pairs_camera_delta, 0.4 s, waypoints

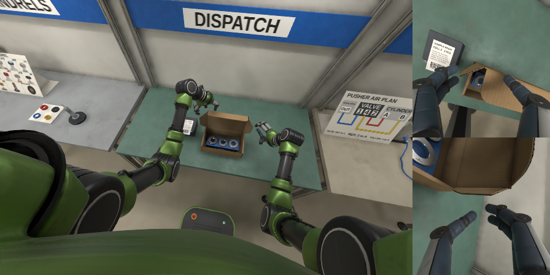R 304 -55 886, -37 -51 78, -17 -79 -59, 17, tips 0 -17 145, 12 16 147, -12 19 146. L 2 -156 872, 8 30 95, 99 -15 -4, 80, tips 0 49 146, 12 -48 147, -12 -48 147. Base. Camera 1778, 0 -50 -87

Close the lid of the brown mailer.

R: position x=+0 y=+0 z=+0 rotation rx=-0.1 ry=+0.0 rz=+0.0 grip=-15 thumb thumb_x=+0 thumb_y=+8 thumb_z=+0 index index_x=+0 index_y=-8 index_z=+0 middle middle_x=+0 middle_y=-8 middle_z=+0 | L: position x=+0 y=+0 z=-1 rotation rx=+0.0 ry=+0.1 rz=+0.0 grip=+1 thumb thumb_x=+0 thumb_y=+0 thumb_z=+0 middle middle_x=+0 middle_y=+0 middle_z=+0 | base forward=+0 left=+0 turn_left=+0.0
